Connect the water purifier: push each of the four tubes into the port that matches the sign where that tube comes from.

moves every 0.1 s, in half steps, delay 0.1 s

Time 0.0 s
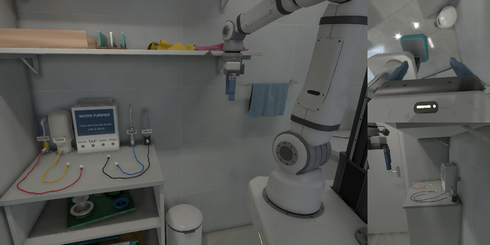C517 R547540458500600500510500600110e589463377

hold
R500502500
R500512500e500512500
R500524500e500524500
R500536500e500538500
R500544500e500542500
R500554500e500544502
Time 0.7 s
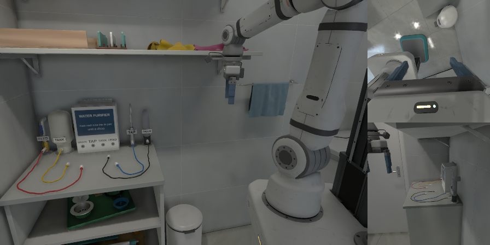C517 R547546458500600500510500600110e589469377

R500550500e500544502
R500548500e500544500
R500542500e500544500
R500542500e500544500
R500544500e500544500
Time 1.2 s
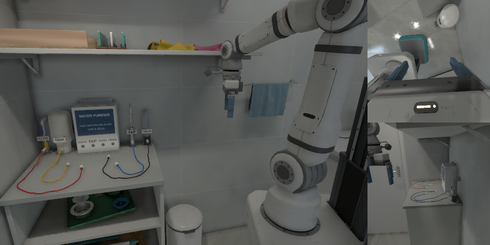C517 R547559458500600500510500600110e589480377

R500542500e500544500
R500542500e500544500
R500544500e500544500
R500546500e500544500
R500544500e500544500
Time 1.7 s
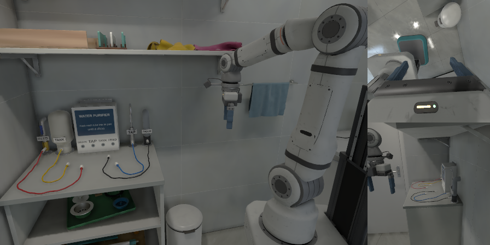C517 R547571458500600500510500600110e589491377

R500542500e500544500
R500542500e500544500
R500542500e500544500
R500542500e500544500
R500542500e500544500
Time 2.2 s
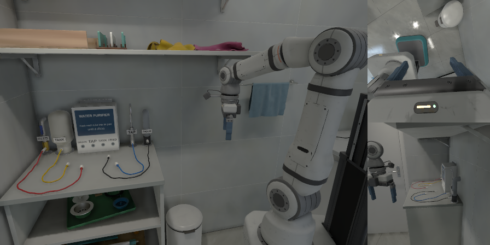C517 R547580458500600500510500600110e589503377

R500536500e500544498
R500526500e502540498
R500512500e500524498
R500504500
hold
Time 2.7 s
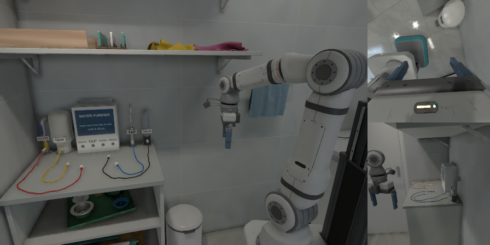C517 R547587458500600500510500600110e589510377

hold
hold
B501500499
B508500497
B519500492
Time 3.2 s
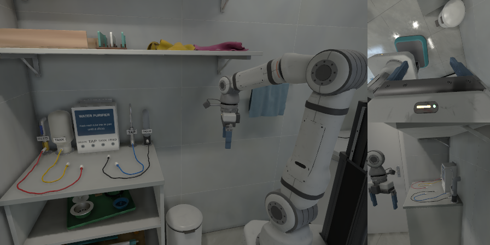C517 R547587458500600500510500600110e588510377

B531500486
B540499479
B549499473
B555499469
B558498467
